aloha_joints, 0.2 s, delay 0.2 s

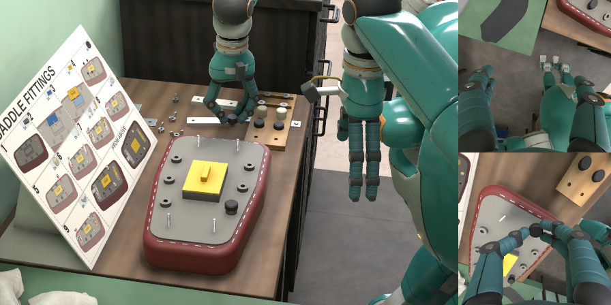R joints 123 66 -96 111 -72 77 48, 447 -153 127, 0 -1 -100, -94 -34 1, 15, tips 0 -16 144, 12 16 146, -12 16 146. L joints 120 93 -58 128 -50 105 -19, 301 250 291, 0 0 -100, 0 -100 0, 126, tips 0 75 145, 12 -74 147, -12 -74 147. Torso joints 441. Base. Camera 543 1144 912, -6 -83 -56, -100 6 1
[2.101, 1.629, -1.020, 2.242, -0.874, 1.839, -0.339, 1.00, 0.000, 0.075, 0.145, 0.012, -0.074, 0.147, -0.012, -0.074, 0.147, 2.146, 1.145, -1.678, 1.945, -1.257, 1.341, 0.829, 0.12, 0.000, -0.016, 0.144, 0.012, 0.016, 0.146, -0.012, 0.016, 0.146, 0.441, 0.000, 0.000, 0.000]

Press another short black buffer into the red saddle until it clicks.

[2.102, 1.631, -1.019, 2.242, -0.872, 1.840, -0.340, 1.00, 0.000, 0.075, 0.145, 0.012, -0.074, 0.147, -0.012, -0.074, 0.147, 2.182, 0.819, -1.650, 1.548, -1.177, 1.402, 0.691, 0.00, 0.000, -0.009, 0.141, 0.012, 0.010, 0.144, -0.012, 0.011, 0.144, 0.441, 0.000, 0.000, 0.000]
